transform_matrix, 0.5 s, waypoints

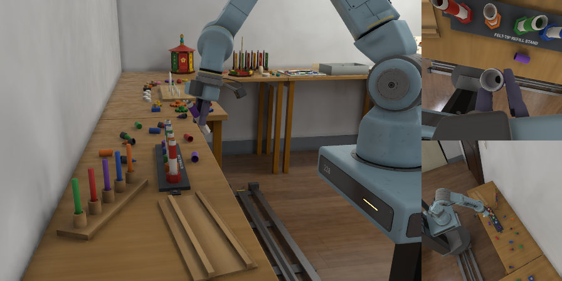R 471 -169 134, 21 10 -97, 40 -92 -1, 17. Base. Camera 589 703 361, -15 -94 -30, -99 16 0
matrix: 0.893 0.399 0.208 0.471 0.387 -0.917 0.097 -0.169 0.229 -0.006 -0.973 0.134; gripper: 0.017
base: 0.000 0.000 0.000

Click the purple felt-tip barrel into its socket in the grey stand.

matrix: 0.647 0.498 0.577 0.530 0.368 -0.867 0.336 -0.309 0.668 -0.005 -0.744 0.119; gripper: 0.000
